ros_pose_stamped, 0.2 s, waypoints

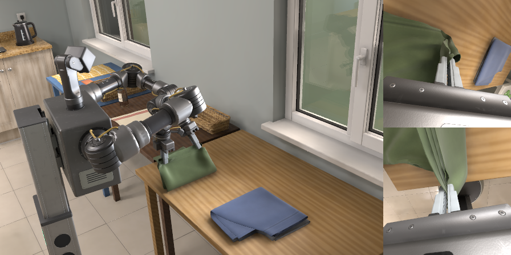R 399 68 899, -1 9 -100, 15 -98 -9, 5. L 586 101 900, 27 -42 -87, 13 -87 47, 4. Base. Camera -173 -1488 1836, 38 82 -43, 89 -45 -8
right_pose: {position: {x: 0.3985, y: 0.0680, z: 0.8994}, orientation: {x: -0.996, y: -0.074, z: 0.002, w: 0.045}}
right_gripper: {position: 0.0047}
left_pose: {position: {x: 0.5859, y: 0.1006, z: 0.9000}, orientation: {x: 0.961, y: 0.098, z: 0.118, w: 0.231}}
left_gripper: {position: 0.0038}
base: {forward: 0.0000, left: 0.0000, turn_left: 0.000}

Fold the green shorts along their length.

right_pose: {position: {x: 0.4010, y: 0.0510, z: 0.9003}, orientation: {x: -0.997, y: -0.069, z: 0.002, w: 0.045}}
right_gripper: {position: 0.0000}
left_pose: {position: {x: 0.5893, y: 0.0767, z: 0.9007}, orientation: {x: 0.961, y: 0.094, z: 0.119, w: 0.233}}
left_gripper: {position: 0.0000}
base: {forward: 0.0000, left: 0.0000, turn_left: 0.036}
